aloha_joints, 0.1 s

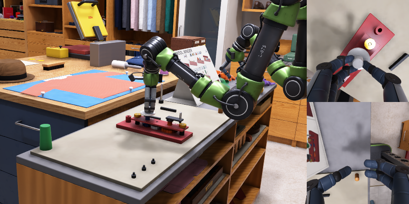R joints 25 -11 143 16 -98 160, 364 -322 152, -5 0 -100, -100 -4 5, 25, tips 0 -22 129, 12 21 131, -12 21 131. L joints 6 9 112 32 -101 127, 520 218 103, -3 8 -100, 52 -85 -8, 11, tips 0 17 144, 12 -16 145, -12 -6 145. Torso joints 653. Base. Camera -110 1321 480, 47 -84 -27, -87 -50 5
[0.098, 0.155, 1.950, 0.553, -1.756, 2.219, 0.08, 0.000, 0.017, 0.144, 0.012, -0.016, 0.145, -0.012, -0.006, 0.145, 0.436, -0.192, 2.494, 0.282, -1.703, 2.794, 0.20, 0.000, -0.022, 0.129, 0.012, 0.021, 0.131, -0.012, 0.021, 0.131, 0.653, 0.000, 0.000, 0.000]

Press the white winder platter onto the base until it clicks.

[0.099, 0.144, 1.932, 0.550, -1.732, 2.203, 0.00, 0.000, 0.003, 0.139, 0.012, 0.000, 0.138, -0.012, 0.002, 0.142, 0.434, -0.191, 2.492, 0.280, -1.703, 2.796, 0.20, 0.000, -0.021, 0.130, 0.012, 0.021, 0.131, -0.012, 0.020, 0.131, 0.653, 0.000, 0.000, 0.000]
